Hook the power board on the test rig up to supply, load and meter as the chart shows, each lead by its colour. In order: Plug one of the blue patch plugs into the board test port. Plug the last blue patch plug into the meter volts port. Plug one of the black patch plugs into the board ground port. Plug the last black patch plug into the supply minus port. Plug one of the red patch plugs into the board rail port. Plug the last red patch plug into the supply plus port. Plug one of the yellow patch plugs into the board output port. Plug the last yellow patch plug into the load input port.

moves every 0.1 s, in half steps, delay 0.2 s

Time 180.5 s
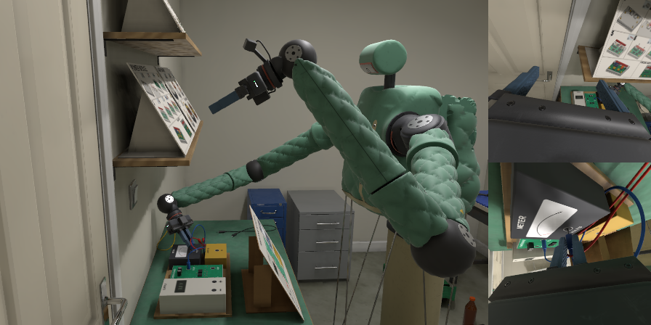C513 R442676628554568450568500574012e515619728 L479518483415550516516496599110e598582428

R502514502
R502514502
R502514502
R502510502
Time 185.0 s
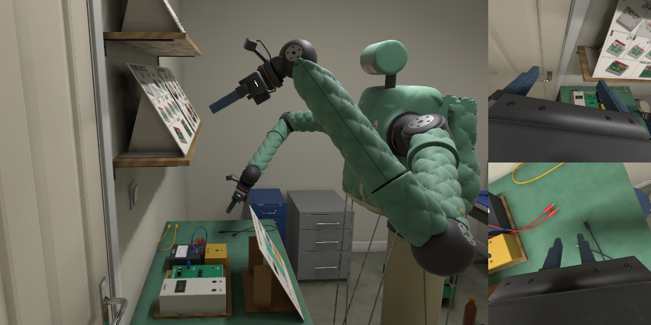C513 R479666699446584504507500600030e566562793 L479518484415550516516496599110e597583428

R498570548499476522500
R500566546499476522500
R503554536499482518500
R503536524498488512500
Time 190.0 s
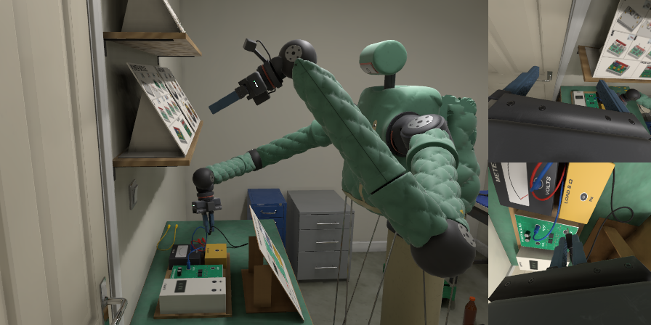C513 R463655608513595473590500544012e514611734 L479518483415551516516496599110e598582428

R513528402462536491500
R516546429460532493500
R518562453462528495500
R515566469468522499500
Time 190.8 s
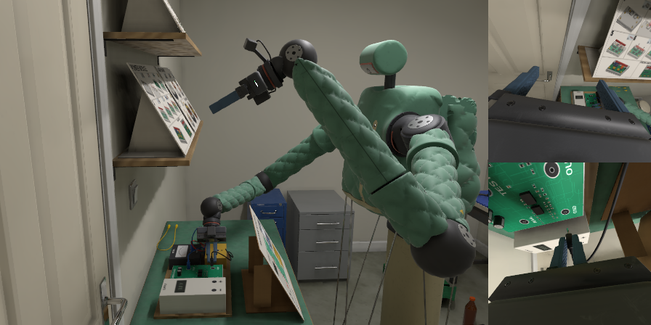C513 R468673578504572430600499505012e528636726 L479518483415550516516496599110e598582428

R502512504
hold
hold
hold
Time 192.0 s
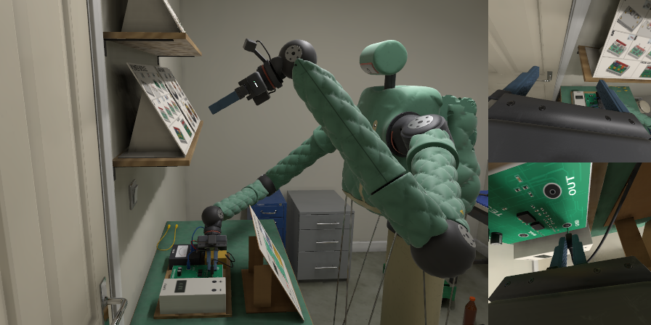C513 R468678578503571430600500505012e530637726 L479519483415550516516496599110e597583428

R502508502
R502506502
R502508502
R502512502
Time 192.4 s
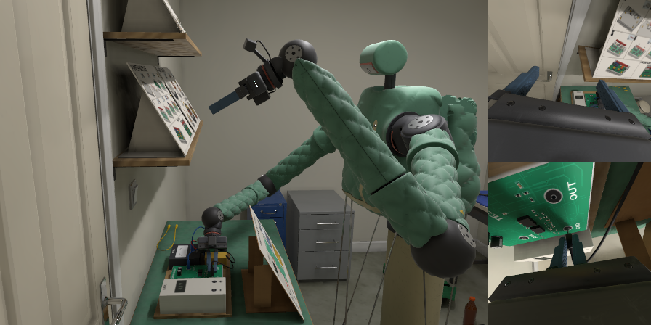C513 R468680578504571430600500505012e530637726 L479518483415550516516496599110e597582428

R500512504500500500500
R500512504
R500514504
R500514504
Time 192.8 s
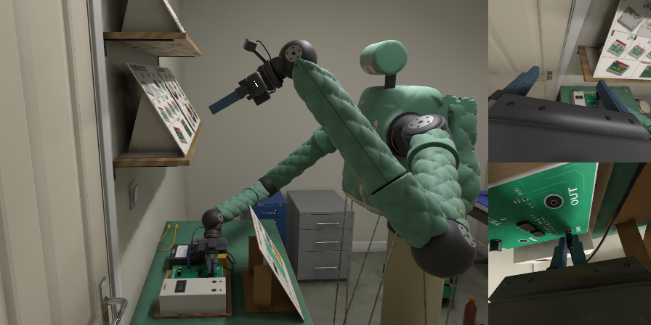C513 R468682578504570429600500505012e531638725 L479518483415550516516496599110e597583428

R500514504
R500510504
R500506504
R500502504
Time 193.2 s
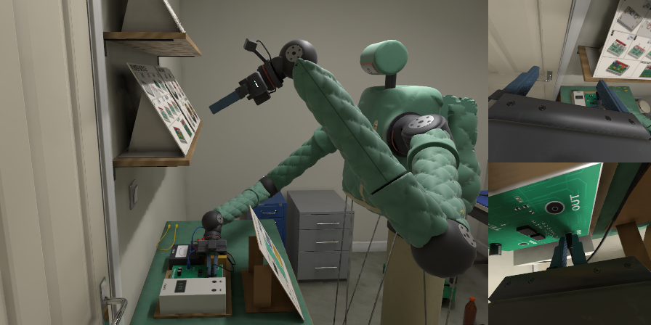C513 R468683578504570429600500505012e531639725 L479518483415550516516496599110e597583428

R500498504
R500496504
hold
hold
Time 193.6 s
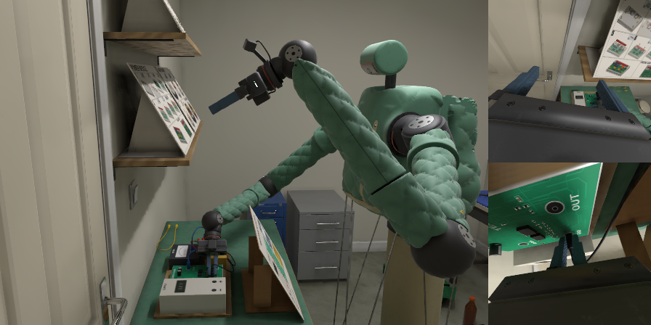C513 R468683578504570429600499505012e531639725 L479519483415551516516496599110e597583428

R500496504500500502518
hold
hold
hold
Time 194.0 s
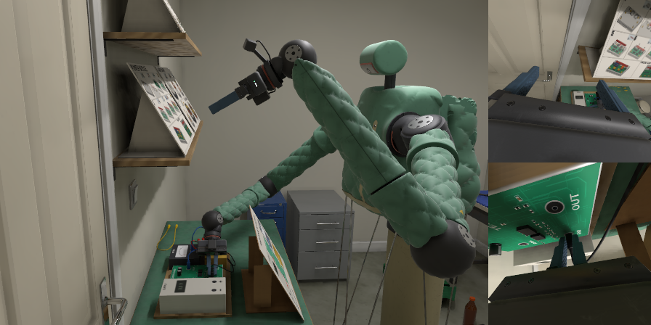C513 R468683578504570429600500505012e531639725 L479518483415550516516496599110e597582428

R502496502
hold
R502492504
R502480508
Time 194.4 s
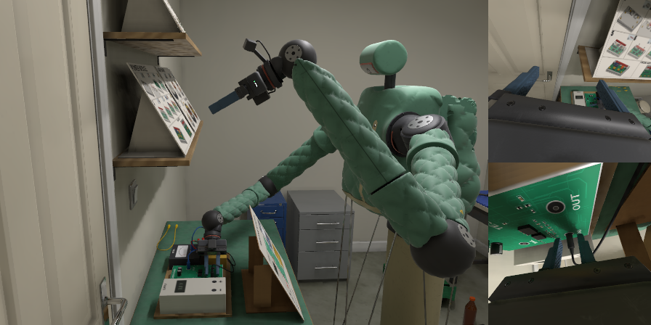C513 R467683578503571429600500505030e531638725 L479518483415550516516496599110e597583428

R501464516502500500500
R499442530506496500500
R497424542512490502500
R498416552524482503500
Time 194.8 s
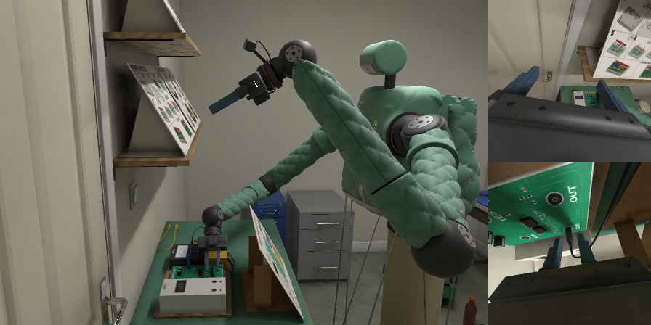C513 R467676581504572431600500506030e530635729 L479519483415550516516496599110e597583428

R498426562534474505500
R500444568536466507500
R502470572536462509500
R505490574534458511500
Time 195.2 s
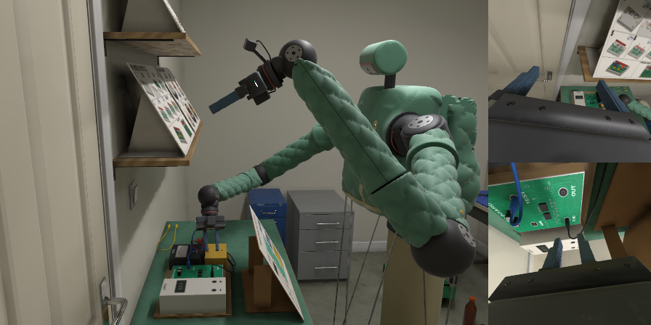C513 R467661593512585449597501523030e520621733 L479519483415550516516496599110e598583428

R503500580532456513500
R503504580531456515500
R503504578529456517497
R501504578527456519500
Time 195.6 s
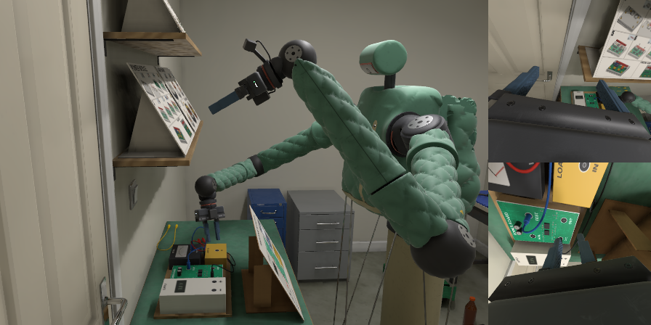C513 R467661609515596474585501552030e516611737 L479519483415550516516496599110e598582428

R499504576525456521500e493462520
R497504576523458525500e497460526
R497502574521458527500e505468530
R497502574519456527500e513472536
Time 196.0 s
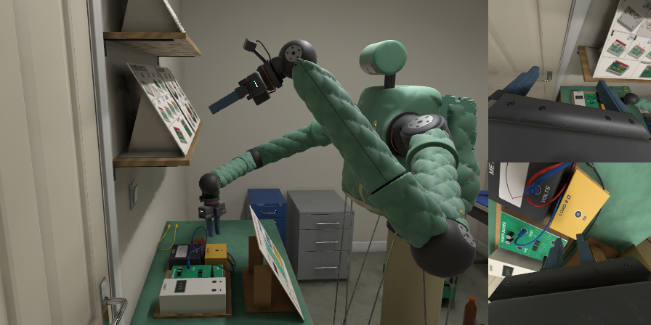C513 R467662625504600496564501577027e516602743 L479518483415550516516496599110e598582428

R496502572517458527500
R496502570515458530497
R494502568513456532500
R494508560509458532500
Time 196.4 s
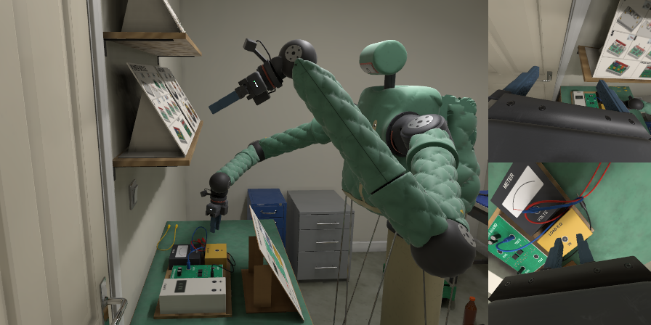C513 R466663640482598507537500593027e521595754 L479518483415550516516496599110e598582428

R496522554505462530500
R499544542503464526500
R501566530501466524500
R501574520499470520500
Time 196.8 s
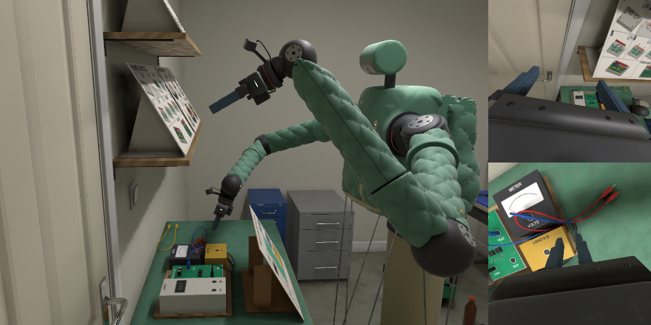C513 R465669651460591503507500600024e531591765 L479518483415550516516496599110e598583428

R503570516499474518500
R502554512498482514500
R502532508498490508500
hold
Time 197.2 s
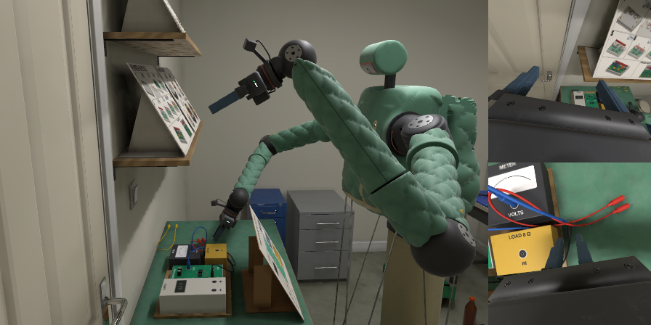C513 R465683655449586494489500599024e537594769 L479518483415551516516496599110e597583428

R504502502500498502500
hold
R502498500
hold
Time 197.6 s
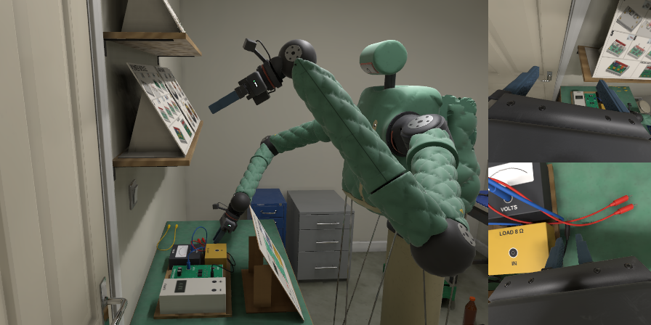C513 R465685656447585493486500599024e538594770 L479518483415550516516496599110e597583428

hold
R502496498
hold
R502498498
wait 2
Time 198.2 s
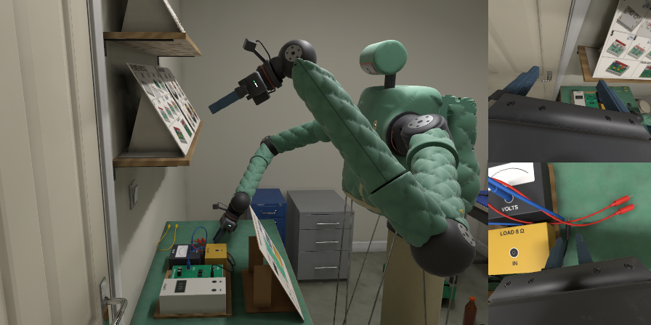C513 R465685655447585493486500599024e537594769 L479518483415551516516496599110e597583428

R488510500500506500500
R474524499500510500500
R468532497500512500500
R470530495500512500500
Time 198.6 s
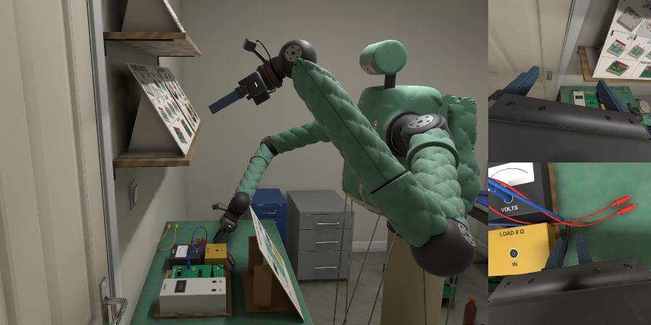C513 R463687655447585494489500599024e536596767 L479518483415550516516496599110e598583428

R482516499
R496502500
hold
hold
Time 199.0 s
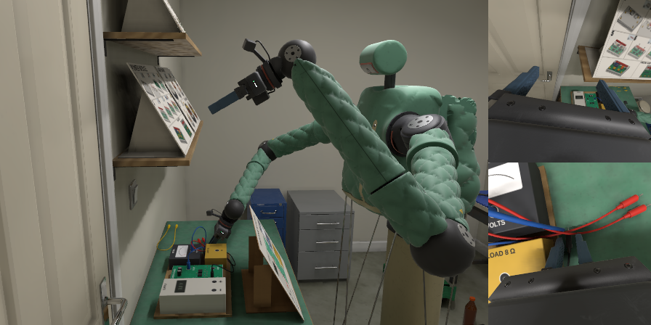C513 R457693654447585498495500600024e534600764 L479519483415551516516496599110e597583428

hold
R500498500
R500500500
R500504500
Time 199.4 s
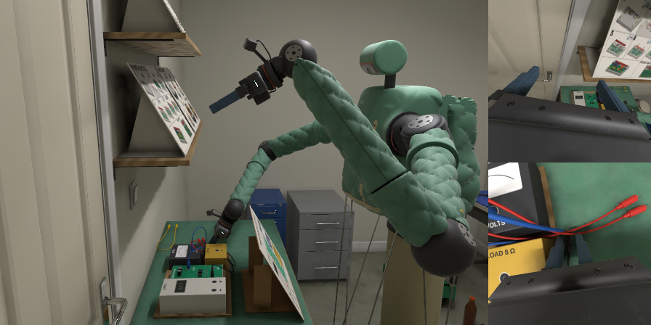C513 R458692654447585497495500600024e534600764 L479518483415550516516496599110e598583428

R502506500
R502508502
R502508502
R502506502
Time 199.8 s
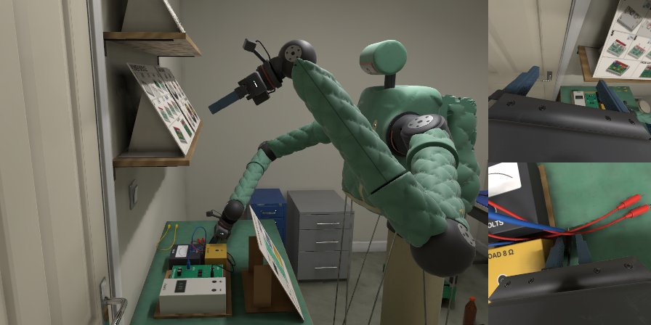C513 R458694654447585497495500600024e534600764 L479518483415551516516496599110e598583428

R502506502
R500508502
R502506502
hold
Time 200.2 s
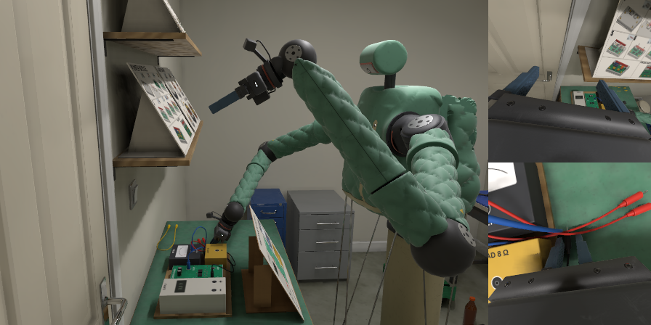C513 R457696654447585498495500600024e534601763 L479518483415550516516496599110e598583428

hold
hold
R502498500500500500476
hold
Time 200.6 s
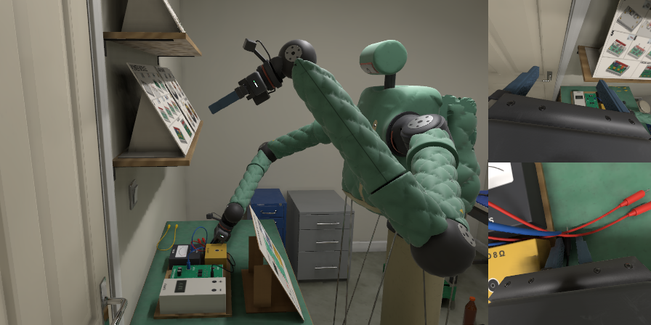C513 R457696655447585497495500600024e534601763 L479518483415550516516496599110e598583428

hold
hold
hold
hold
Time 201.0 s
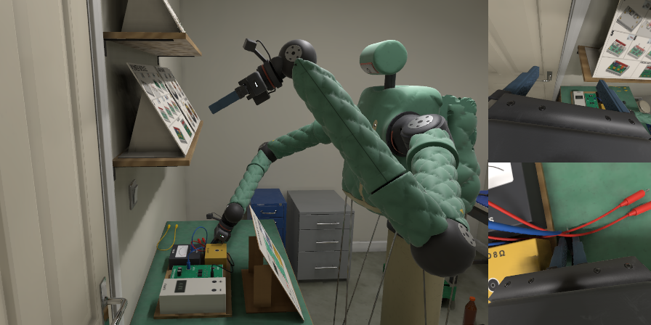C513 R457696654447585498495500600012e534602763 L479518483415550516516496599110e597583428

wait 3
R502498502
hold
R502500502
hold
hold
R510496504
R518492507
R526482509
R530470509
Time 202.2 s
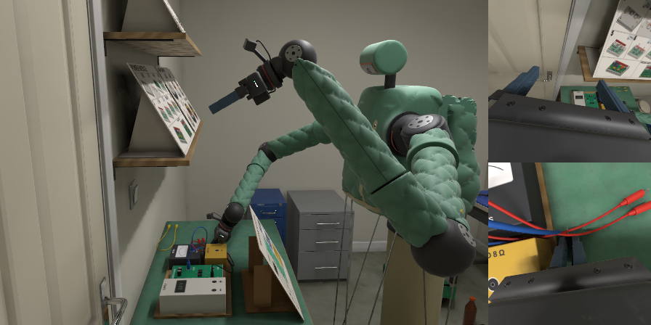C513 R459696655447585497495500600012e535601764 L479519483415551516516496599110e597583428

R528450505500502498500e498476510
R520434501500504496500
R512422490500510486500
R507416476499518476500
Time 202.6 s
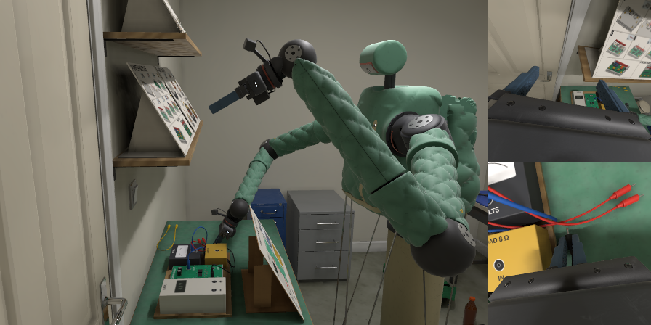C513 R464688656447585498496500600012e536596768 L479518484415550516516496599110e598582428

R505416462499524468500
R504420450499528462500
R504432430497530458500
R507452414493530460500
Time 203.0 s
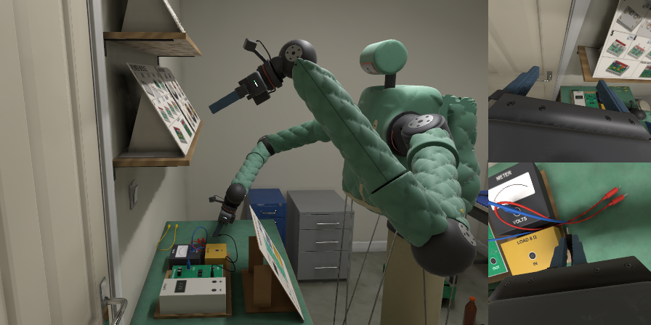C513 R466672650464593503510501599012e528593763 L479518483415551516516496599110e598582428

R510468396491528462500
R510482386489526462500
R510486378487526462500e440542392
R510488376485526465500e448542394
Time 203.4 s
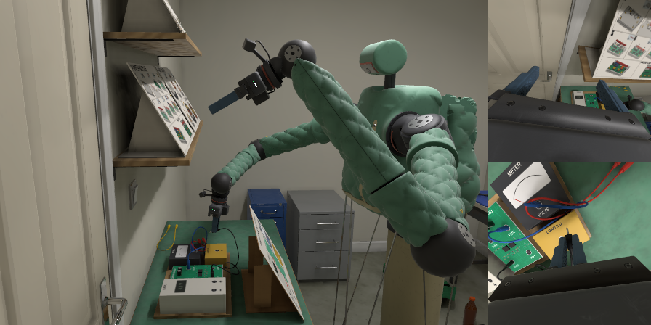C513 R467663631492600502531500595012e515599745 L479519483415551516516496599110e598582428

R510486376483526467500e458544395
R510488378481526467500e469546399
R508486376479526467500
R508486378477526469500
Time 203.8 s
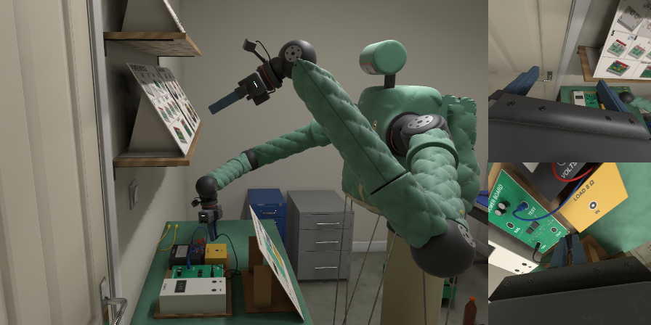C513 R468661604518598490549500587012e506608725 L479519483415551516516496599110e598582428

R508484378477528471500
R506484378475528473500
R506486374473526473500
R504488378471526473500
